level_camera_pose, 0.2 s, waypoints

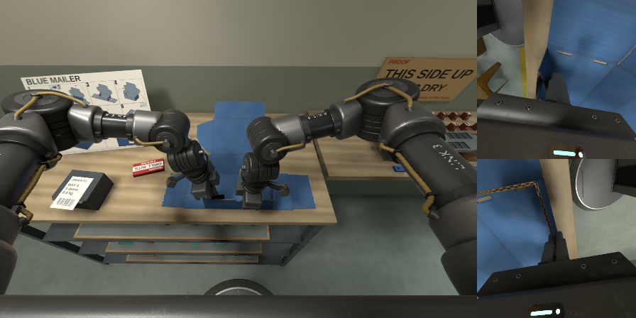R 25 593 282, -14 99 1, -1 1 -100, 3. L -79 592 313, 26 97 -1, 1 0 100, 0. Base. Head 0 52. Camera 644, 0 79 62, 100 0 0
R506648321486599501499501400003 L480648328526597499501500600000 B500500500 E500500

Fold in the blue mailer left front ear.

R506648321486599501499500400000 L483648325526597499501500600000
